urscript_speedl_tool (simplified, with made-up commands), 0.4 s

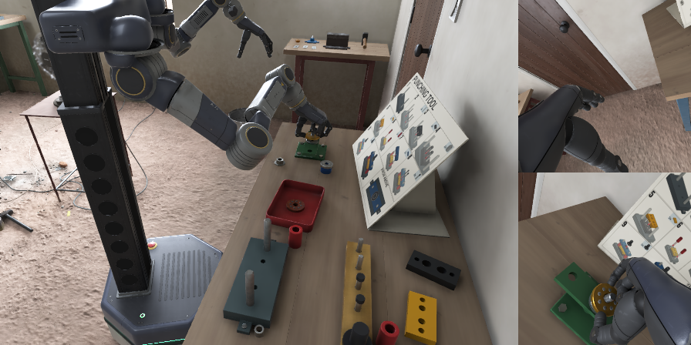R 179 553 1034, 0 100 0, 100 0 -3, 27, tips 16 19 107, 16 75 107, 6 46 62, -10 43 56, -22 42 51. L -16 373 1382, 0 100 0, -99 0 -16, 96, tips 15 12 123, 21 -106 124, 4 -106 125, -13 -107 122, -28 -104 102. Base. Camera 1425, 0 55 83, 100 0 0

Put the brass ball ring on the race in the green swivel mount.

right: speedl(in_tool([-0.002, 0.001, 0.018, 0.00, 0.00, 0.00]), a=5)
right: rq_move(222)
right: set_thumb([-0.001, -0.027, 0.006])
right: set_index([-0.004, 0.028, 0.010])
right: set_middle([0.000, 0.000, 0.000])
right: set_ring([0.000, 0.000, 0.000])
right: set_little([0.000, 0.000, 0.000])
left: speedl(in_tool([0.000, 0.000, 0.000, 0.00, 0.00, 0.00]), a=5)
left: rq_move(0)
left: set_thumb([0.000, 0.000, 0.000])
left: set_index([0.000, 0.000, 0.000])
left: set_middle([0.000, 0.000, 0.000])
left: set_ring([0.000, 0.000, 0.000])
left: set_little([0.000, 0.000, 0.000])
set_base([0.000, 0.000, 0.000])
